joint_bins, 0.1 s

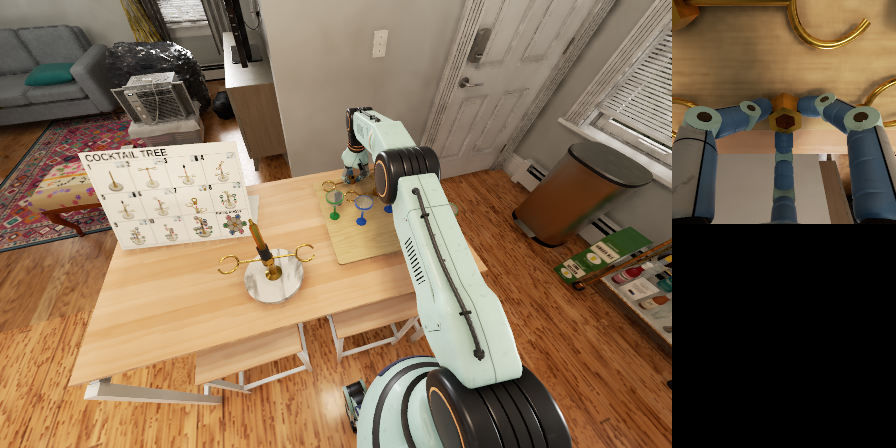R joints 6 64 38 1 65 -65, 716 -70 924, 12 -1 -99, 51 86 5, 26, tips 0 -21 145, 20 11 146, -17 10 145. Torso joints 304. Base. Head -16 52. Camera 43 189 1550, 59 -17 -79, -27 -96 0

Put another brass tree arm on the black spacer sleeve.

127 121 132 128 131 132 20 128 128 128 128 128 128 128 128 128 128 128 128 128 128 128
